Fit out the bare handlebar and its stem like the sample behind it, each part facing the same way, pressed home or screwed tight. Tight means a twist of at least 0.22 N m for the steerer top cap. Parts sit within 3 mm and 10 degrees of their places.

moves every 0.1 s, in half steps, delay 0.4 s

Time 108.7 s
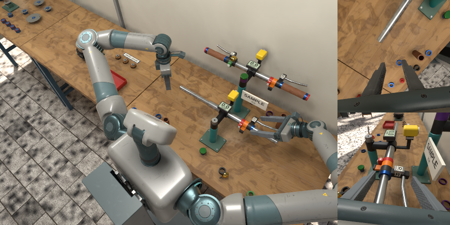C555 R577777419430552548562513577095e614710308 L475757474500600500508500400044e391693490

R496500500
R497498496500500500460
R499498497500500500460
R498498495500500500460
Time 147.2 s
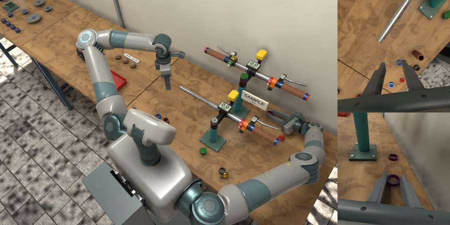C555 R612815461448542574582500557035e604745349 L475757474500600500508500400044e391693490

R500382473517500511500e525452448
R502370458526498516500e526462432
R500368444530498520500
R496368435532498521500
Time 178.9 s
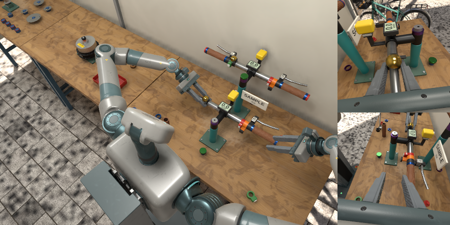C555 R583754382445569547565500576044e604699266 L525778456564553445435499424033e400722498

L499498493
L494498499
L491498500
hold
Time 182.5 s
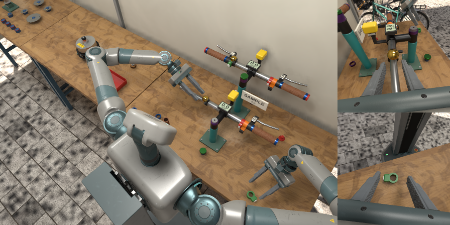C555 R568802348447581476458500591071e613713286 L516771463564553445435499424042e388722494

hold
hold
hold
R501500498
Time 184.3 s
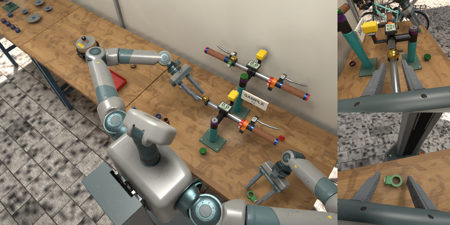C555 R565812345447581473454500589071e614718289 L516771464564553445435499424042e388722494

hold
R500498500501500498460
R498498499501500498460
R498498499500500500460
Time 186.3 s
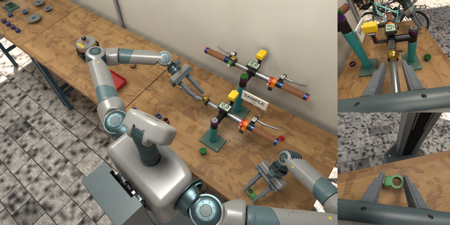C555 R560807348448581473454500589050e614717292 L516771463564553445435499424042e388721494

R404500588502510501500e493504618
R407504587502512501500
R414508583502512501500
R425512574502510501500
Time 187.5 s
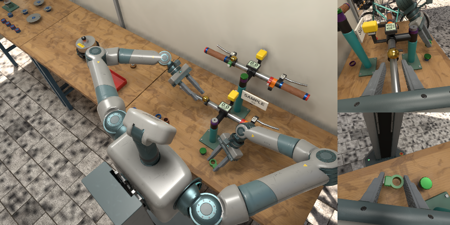C555 R523808384446582479464501593050e609719340 L516771464564553445435499424042e388721494

hold
hold
hold
R502498496
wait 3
R499514497
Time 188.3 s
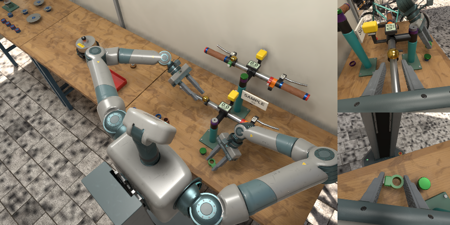C555 R522809385446582479464500593050e609719340 L516771464564553445435499424042e388721494

R499530497
R499536497
R499532497
R499524497
R499518497
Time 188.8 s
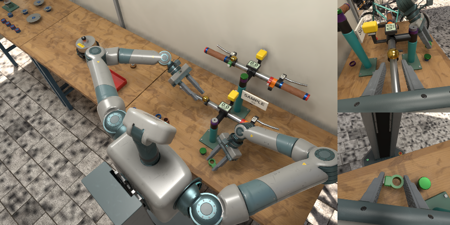C555 R522810385446582479464500593050e609720340 L516771464564553445435499424042e388721494

hold
hold
hold
R501502498500500500521
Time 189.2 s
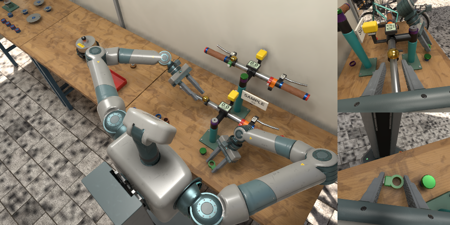C555 R522815385446582479464500593050e609724341 L516771464564553445435499424042e388721494

hold
hold
hold
R503486499 L493484501500500500504
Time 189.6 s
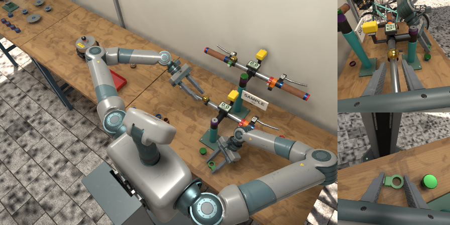C555 R522816385446581479464500593053e609725341 L516771464564553445435499424042e388721494

R509464500 L481462510501498503500
R516442504 L467432516499494511509
R521430504500502500500 L456404515500486522500
R534426495496508498500e505446469 L453386505499480531508
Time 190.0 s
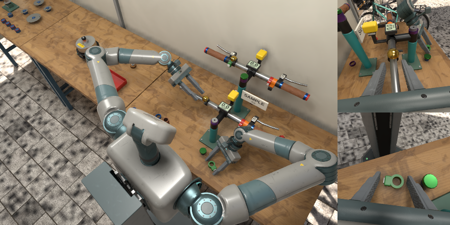C555 R523816385446581479464500593071e609725341 L515771464564553445435499424044e388721494

R554428479489518494500 L456378488498476538500e486444488
R573432464483528489500 L467380469499474540508
R584438451480534487500 L479384449499472540500
R589444447478536486500 L492400428501472541500
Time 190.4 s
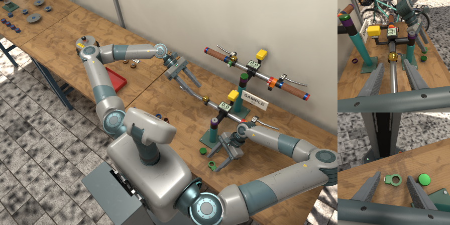C555 R526806386446582479465501594071e610718337 L509757467562559449441492420061e382716491

R590450445478538486500 L507416413501472541500
R588452444478538486500 L520436402502472539500
R588454444478538486500e496458412 L530458391502472539500e607378495
R588454444478536486500e493458418 L539480387504472540503
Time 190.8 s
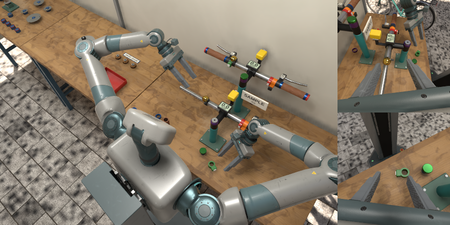C555 R540795379448583480483513598071e612707323 L504738460554573458458479412069e385704491

R588454444480536487500e490462420 L544500385504472540500
R581456448481534488500 L549520385506472541500
R574462453485530490500 L549538388506472541500
R559468461487522491500 L550554391506474541500
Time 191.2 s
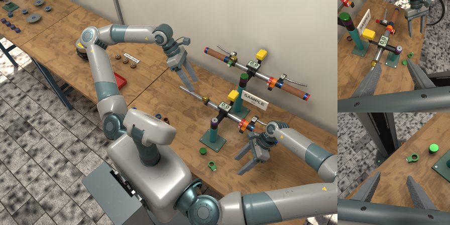C555 R555787370450585481508526596071e612700307 L509729443541585467479473406072e401684490

R544476471489516494500 L547568396506476541500e682424433
R527482483493510496500 L543580401506478541500
R512490490 L539588408508480540500
R503496495 L535596412506482539500
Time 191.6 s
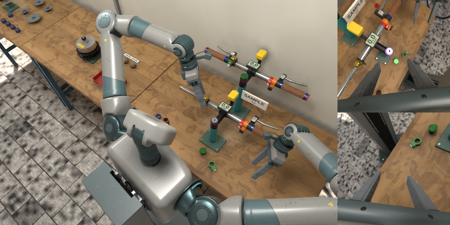C555 R568780362452586482527533590071e611696294 L518734424523594475502474403072e429665483

L531604419506484539500
L523612426505488539500
L517618432505490539500
L507622438503492538500e645574438
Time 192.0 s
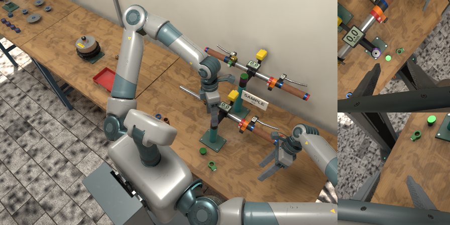C555 R572778360453586482531536588071e610695291 L526749407501598481520481404072e461657470

L501624446503492538500
L494626452502494535500
L487624460500496534500
L481616467500498530500
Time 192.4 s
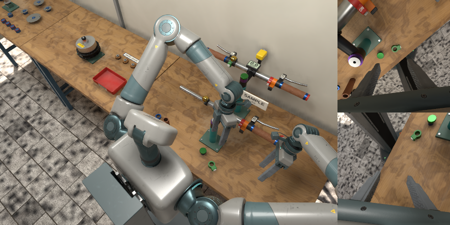C555 R572778360453586482531536588071e610695291 L530769395479596483530490405072e489665459

L476602476499498524500
L477582483500500518500
L480560492498500512500
L485538494
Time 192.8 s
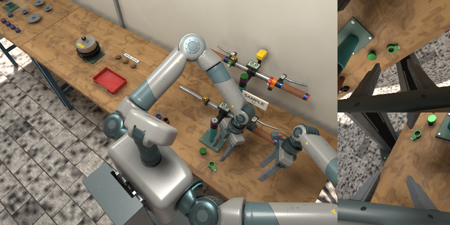C555 R572778360453586482531536588071e610695291 L529791388459590483534497406072e508683451

L492520498
L496506500500500500500
hold
hold
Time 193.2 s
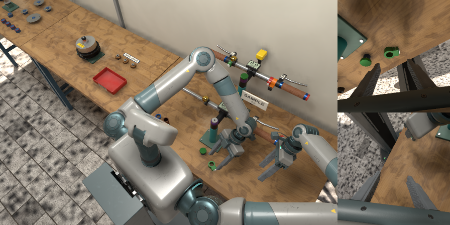C555 R572778360453586482531536588071e610695291 L526803386451585482534500406072e514695449

hold
hold
R495498502
R494498503 L495498502
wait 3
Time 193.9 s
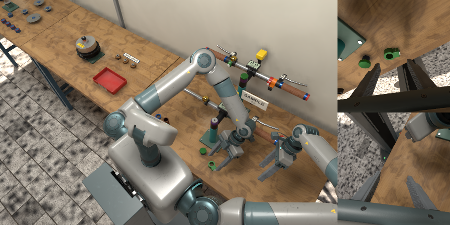C555 R572778360453586482531536588071e610695291 L526804386451585482534500406072e514695449

hold
L490524497500498500500
L484546496502496501500
L479558496
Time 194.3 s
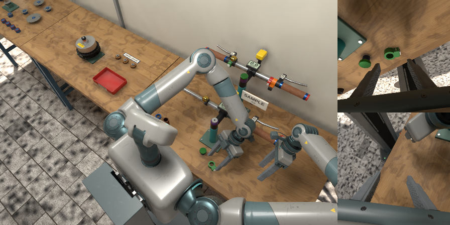C555 R572778360453586482531536588071e610695292 L525804386451585482534500406072e514695450

L481550497500496500500
L484540496500498500500
L488528498
L492516498
hold
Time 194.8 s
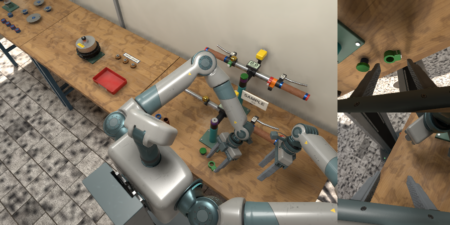C555 R572778360453586482531536588071e610695292 L523811385450585481536500407072e516701449

hold
L498500499500500500460
L498498499500500500460
L497498501500500500460
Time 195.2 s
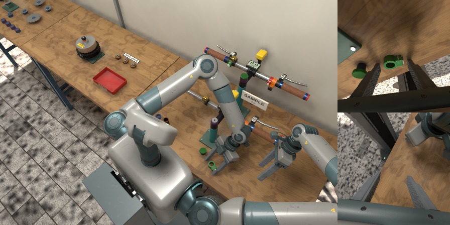C555 R572778360453586482531536588071e610695292 L522816385450585481536500407072e516703449

L497498501500500500490
L497498501500500500490
L497498501500500500490
hold
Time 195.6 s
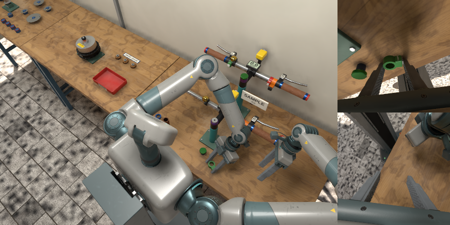C555 R572778360453586482531536588071e610695292 L522816385450585481536501407050e516703449

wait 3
L498478499
L497452501499502497500
L494420503495506493500e475440514
L487396507490514488500
L474382520486522484500
L460378533482528479500
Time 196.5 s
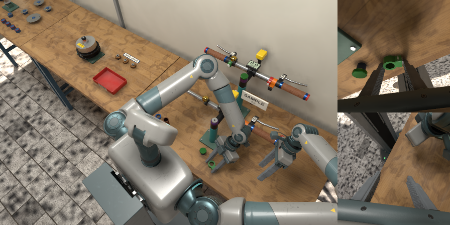C555 R572778360453586482531536588071e610695292 L522813385450585481536500407050e516701450

L447386549482530475500
L436396561481532472500
L432408570482532470500
L428420577482534470500
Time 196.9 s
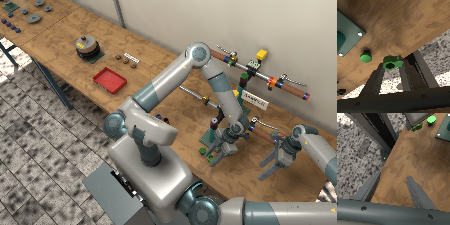C555 R572778360453586482531536588071e610695292 L519795388456588480525491404050e505686456

L429432585483532468500e330480596
L430442590484532467500
L430452594485530465500
L433460598485528463500
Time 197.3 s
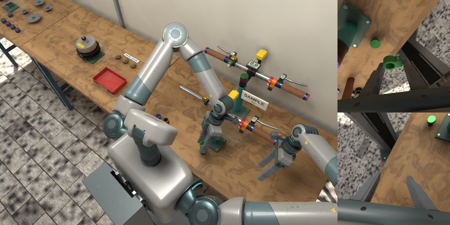C555 R572778360453586482531536588071e610695292 L508778399469592477504477403050e481675473

L433468603488526462500e282556567
L436476604489524460500e277572551
L439482608489522460500e276590532
R498498499 L443486610488520458500e279604509
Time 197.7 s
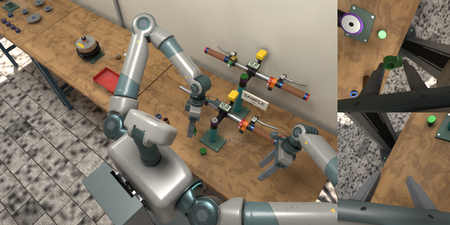C555 R572778360453586482531536588071e610695291 L496769415485595473480470407050e448677488

L446492612488520458500
L450498614489518456500
L454504618489514456500
L458508620490512454500
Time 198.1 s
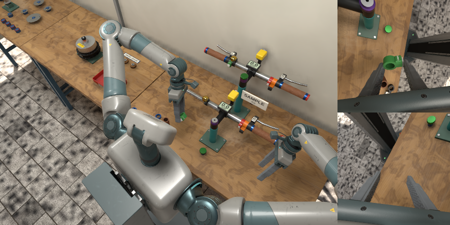C555 R572778360453586482531536588071e610695291 L486766433504594466461470413050e408692494

L460514624490510454500
L466520626490508454500
L472526627489506456500
L481532628489504456500
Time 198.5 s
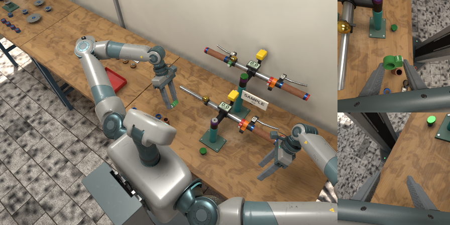C555 R572778361453586482531536588071e610695291 L478766453525587458445477420050e376712488

L494540623489502456500
L511546612488500458500
L535544579490498463500
L555538542492498471500
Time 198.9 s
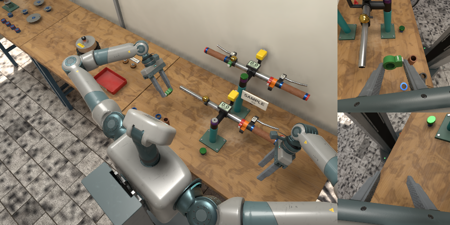C555 R571778361453586482531536588071e610695292 L472770475545574450437487424050e362723479

L558522506495498479500
L548510487497498485500e527494517
L526500484e516494508
hold
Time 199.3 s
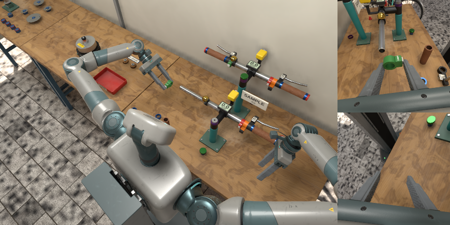C555 R571778361453586482531536588071e610695292 L477777490560558446435496424050e365724482

L503498495
L502498496
hold
hold
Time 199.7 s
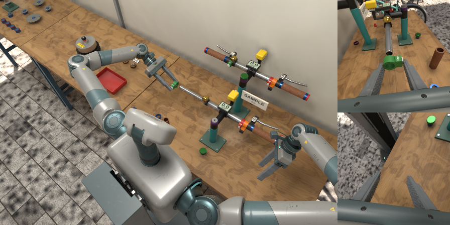C555 R572778361453586482531536588071e610694292 L483779489564554445435500424050e368723483

hold
hold
L501496494
hold
hold
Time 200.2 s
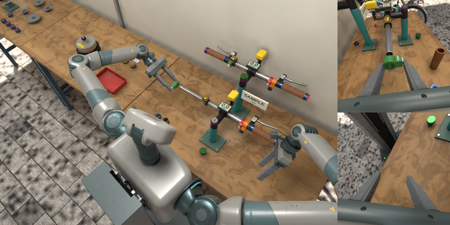C555 R572778361453586482531536588071e610694292 L483779489564553445435500424050e368723484

hold
hold
L508498489
L516500482
L521500477498502499500
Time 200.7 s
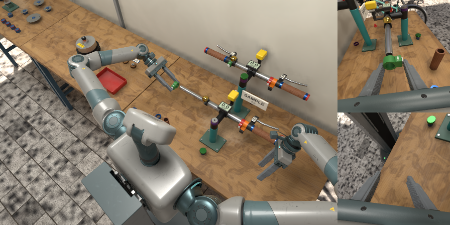C555 R572778361453586482531536588071e610694292 L483779488564553445435500424050e368723484

L519498481
L516498483
L512498486
L512498486
L510496485
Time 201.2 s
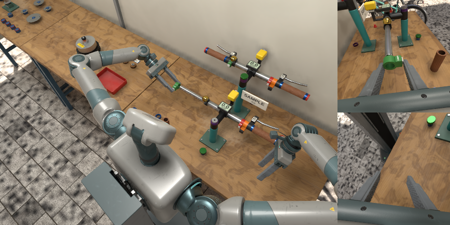C555 R572778361453586482531536588071e610694292 L486779486564553445435499424050e369723485

hold
hold
L501498494
hold
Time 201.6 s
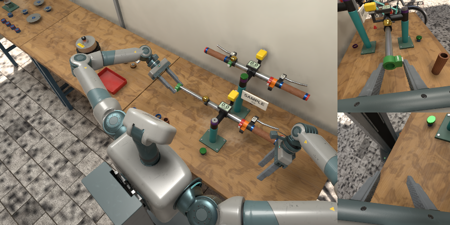C555 R571778361453586482531536588071e610694292 L488779484564553445435499424050e370723485

hold
hold
L518498478
Re500504504 L538496461e527488514
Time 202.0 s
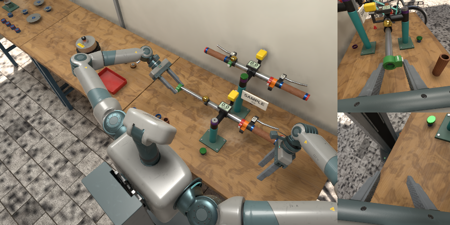C555 R572778361453586482531536588071e610694292 L489779484564553445435499424050e371723485

L558496445e536484521
L566496438e548482525
L571496433
L571496433
L569496432
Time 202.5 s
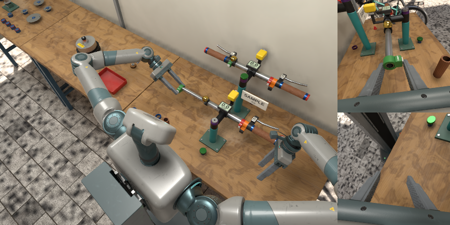C555 R571778361453586482531536588071e610695292 L493779480565553445435499424050e374721487

L570498435
L566498438
L559498443e565482523
L546498454
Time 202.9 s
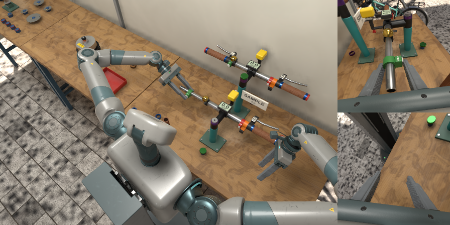C555 R572778361453586482531536588071e610695292 L505779470564553444435499424050e383719492

L535496464
L529498470
L526496473
L524498472
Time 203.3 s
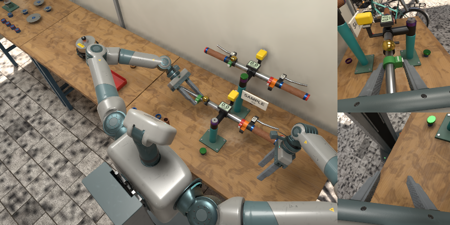C555 R572778361453586482531536588071e610695292 L516779460564553445435499424050e393716495

L528498467
L528498467
hold
hold
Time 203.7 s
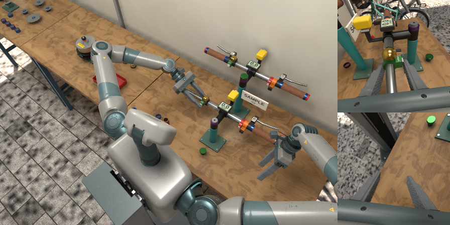C555 R571778361453586482531536588071e610695292 L520779457564553444435499424050e397715497

hold
hold
hold
L515498481
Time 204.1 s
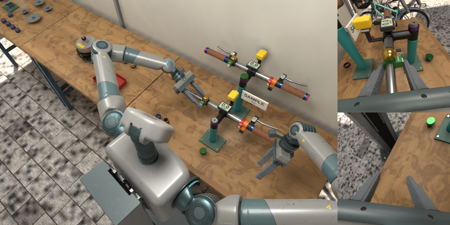C555 R571778362453586481531536588071e610695291 L520779457564553444435499424050e398715497

L503498490
L496498495
L491496500
L493496501
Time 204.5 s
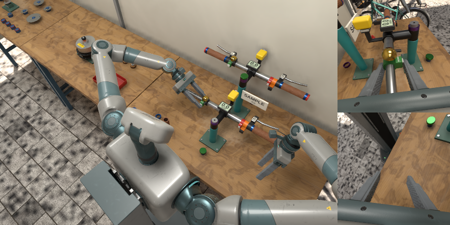C555 R571778361453586481531536588071e610695291 L520779457564553445435499424050e398714497

hold
hold
hold
hold
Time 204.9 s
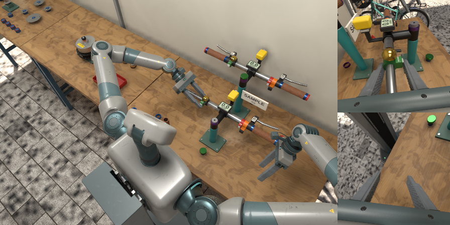C555 R572778360453586482532536588071e610695291 L520779457564553444435499424050e396716496

hold
L490498502501500498510
L490498502501500498509
hold
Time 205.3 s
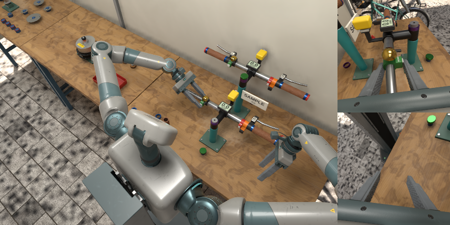C555 R572778360453586482531536588071e610695291 L520779457564553444435499424050e396716496

hold
L492490507
L477478522
L459464535e458492485
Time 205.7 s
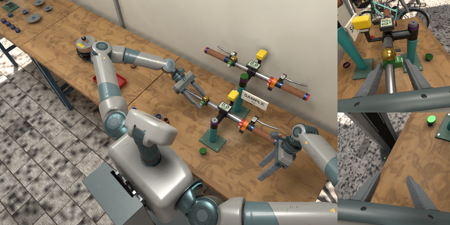C555 R572778360453586482531536588071e610695291 L519779458564553445435499424059e394716496

L446456542
L432448544
L418442541
L406440528499506506497
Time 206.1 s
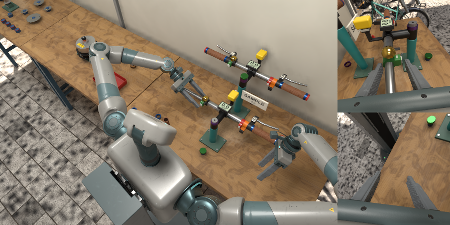C555 R572778361453586482531536588071e610695292 L517777460564553445435500424059e390716494

L401448509500520513497
L400458488500532522500
L400468470500540527500
L402472458498544526500
